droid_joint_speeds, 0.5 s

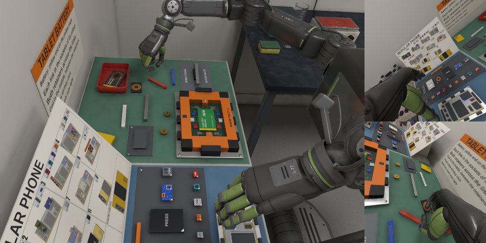R joints 94 51 -95 58 123 -64 -50, 605 -343 59, 0 4 -100, 64 77 4, 6, tips 18 32 106, 18 62 107, 6 44 75, -10 40 66, -22 40 59. L joints 114 70 -72 118 88 -97 47, 410 295 247, 0 0 -100, -100 0 0, 96, tips 15 12 123, 21 -106 124, 4 -106 125, -13 -107 122, -28 -104 102. Torso joints 334. Base. Camera 575 534 710, -7 -68 -73, -100 3 7

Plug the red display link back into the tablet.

[-0.12, -0.07, -0.08, -0.16, 0.13, 0.09, -0.25, 0.94, 0.000, 0.000, 0.000, 0.000, 0.000, 0.000, 0.000, 0.000, 0.000, 0.000, 0.000, 0.000, 0.000, 0.000, 0.000, 0.01, -0.01, 0.00, -0.01, 0.01, -0.01, 0.00, 0.00, 0.000, 0.000, 0.000, 0.000, 0.000, 0.000, 0.000, 0.000, 0.000, 0.000, 0.000, 0.000, 0.000, 0.000, 0.000, -0.005, 0.000, 0.000, 0.000]
